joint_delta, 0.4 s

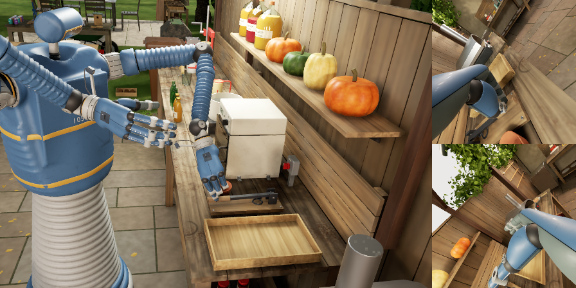R joints 143 29 39 141 8 61 43, 628 -15 518, 49 86 -15, 85 -51 -10, 154, tips 26 -17 196, 37 167 199, 7 168 200, -22 168 194. L joints 109 45 39 112 29 30 -123, 692 279 73, 26 24 -93, -70 71 -1, 0, tips 20 -67 196, 30 -90 200, 11 -70 113, -18 -65 100. Torso joints 388. Camera 1445 -927 1018, -48 76 -44, 82 57 7

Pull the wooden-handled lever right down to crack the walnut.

R501500500501500500500500 L471505509492471497513500t506498500i500506499m500500501r500500500
